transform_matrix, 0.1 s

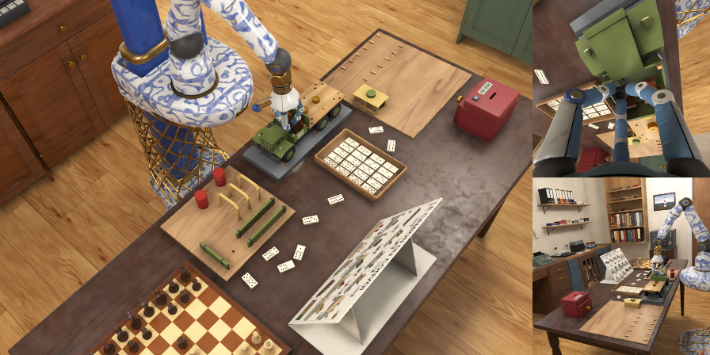R 406 61 136, 6 5 -100, -55 83 0, 17, tips 0 -18 146, 14 8 147, -15 8 146. Base. Camera 1156 -804 1398, -42 42 -80, 76 65 -6
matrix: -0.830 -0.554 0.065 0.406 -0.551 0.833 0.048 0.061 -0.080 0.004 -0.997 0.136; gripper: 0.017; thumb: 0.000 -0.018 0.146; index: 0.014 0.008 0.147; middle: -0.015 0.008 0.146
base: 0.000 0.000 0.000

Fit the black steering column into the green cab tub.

matrix: -0.831 -0.553 0.060 0.406 -0.550 0.833 0.057 0.061 -0.081 0.014 -0.997 0.133; gripper: 0.002; thumb: 0.000 -0.011 0.144; index: 0.008 0.004 0.144; middle: -0.008 0.004 0.143
